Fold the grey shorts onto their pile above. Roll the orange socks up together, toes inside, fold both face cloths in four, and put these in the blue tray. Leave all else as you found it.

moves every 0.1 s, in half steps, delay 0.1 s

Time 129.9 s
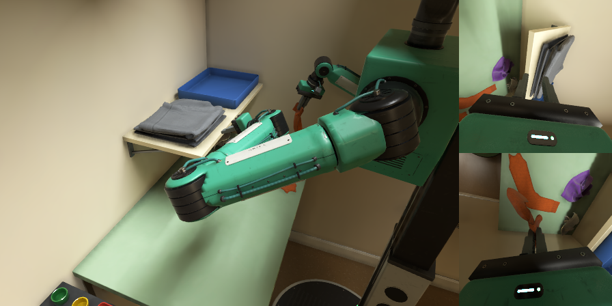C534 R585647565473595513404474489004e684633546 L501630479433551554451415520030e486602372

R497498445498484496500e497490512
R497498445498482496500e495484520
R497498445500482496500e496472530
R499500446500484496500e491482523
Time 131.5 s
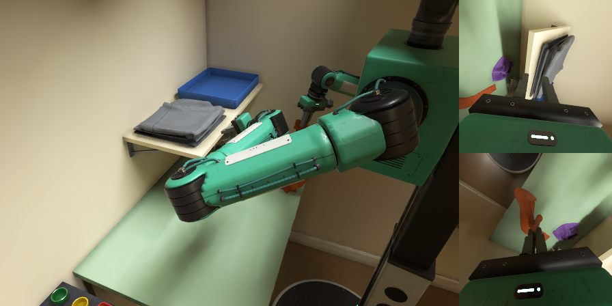C534 R582648529480598501413483453004e676624559 L501630479433551554451415520030e486602372

hold
hold
hold
hold
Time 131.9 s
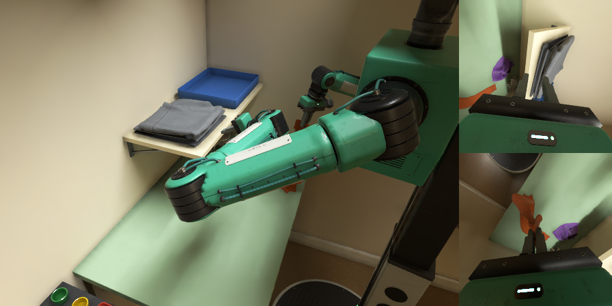C534 R582648529480598501413483453004e676624559 L501630479433551554451415520030e486602372

hold
hold
hold
hold
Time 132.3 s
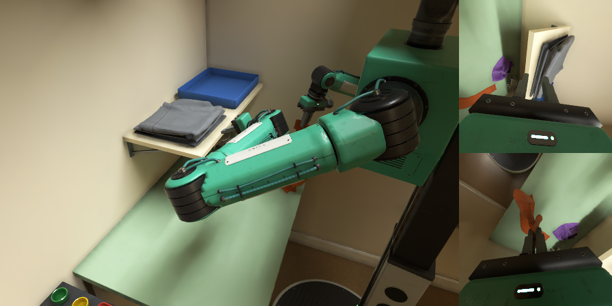C534 R582648529480598501413483453004e676624559 L501630479433551554451415520030e486602372

hold
hold
hold
hold
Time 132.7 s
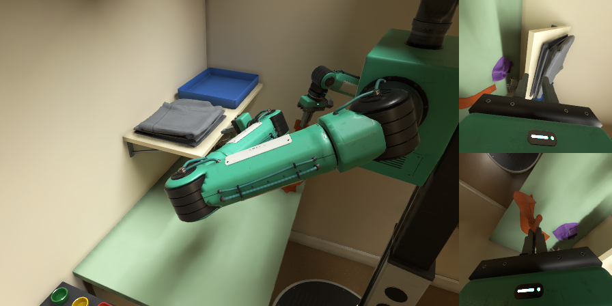C534 R582648529480598501413483453004e676624559 L501630479433551554451415520030e486602372

hold
hold
hold
hold
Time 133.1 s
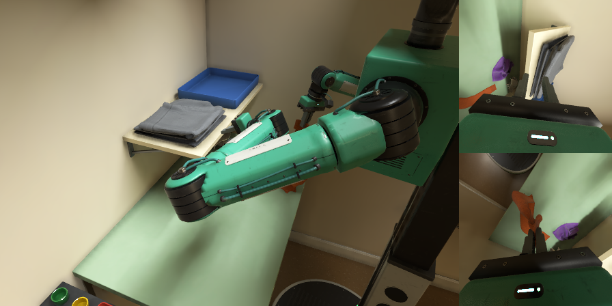C534 R582648529480598501413483453004e676624559 L501630479433551554451415520030e486602372

hold
hold
hold
hold
